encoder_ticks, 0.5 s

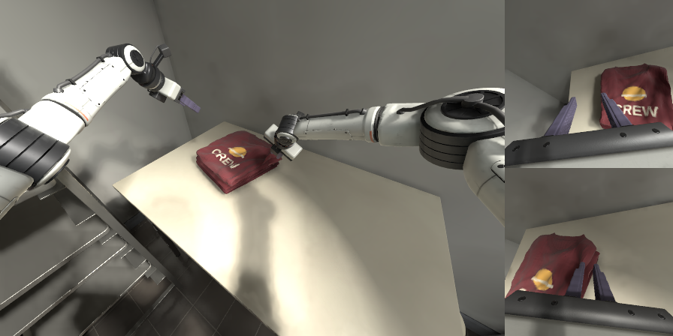R joints 99 11 -124 64 75 -44 -69, 724 -102 128, 62 0 -79, -53 -73 -42, 20. L joints 89 21 -60 34 73 -60 152, 811 246 298, 67 -24 -70, -50 -84 -19, 61. Torso joints 403. Base. Head 0 42. Camera 154 0 559, 74 0 -67, 0 -100 0
3176,2177,638,2778,2900,1546,1263,20,3056,2289,1367,2435,2878,1364,3781,61,403,0,0,2048,2048,2527

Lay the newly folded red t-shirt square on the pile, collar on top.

3234,2242,624,2913,2864,1528,1329,48,3044,2349,1316,2583,2880,1359,3886,74,404,0,0,2048,2048,2526
